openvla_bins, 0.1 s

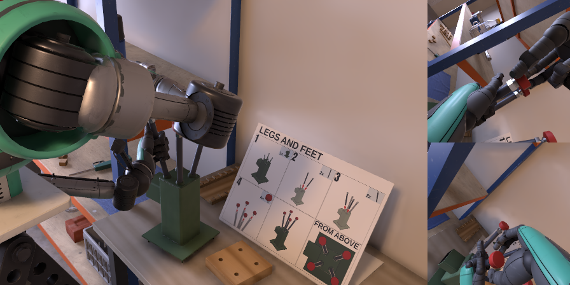R -155 -73 1181, 20 85 48, 62 -49 61, 34, tips 14 22 124, 24 71 125, 7 71 125, -10 40 60, -21 40 54. L -90 -21 1237, 82 -43 37, 52 32 -79, 0, tips 63 -98 78, 23 -43 56, 5 -45 53, -13 -44 53, -28 -41 61. Base. Camera 897, 1 -88 -48

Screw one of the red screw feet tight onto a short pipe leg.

128 128 128 121 92 107 93 128 128 128 128 128 128 128 128 128 128 128 129 128 127 129 128 128 128 128 128 128 0 128 128 128 128 128 128 128 128 128 128 128 128 128 128 128 128 128 128
